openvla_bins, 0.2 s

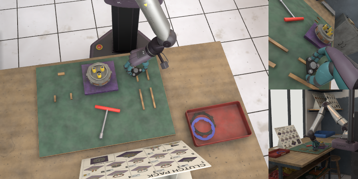R 12 -88 1260, -5 42 90, -98 15 -12, 47, tips 15 17 124, 23 78 125, 6 78 125, -10 40 59, -21 40 53. Base. Camera 1949, 4 -42 -90

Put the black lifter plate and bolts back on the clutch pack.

128 127 125 128 128 128 85 128 128 128 128 128 128 128 128 128 128 129 127 128 128 127 128 128 128
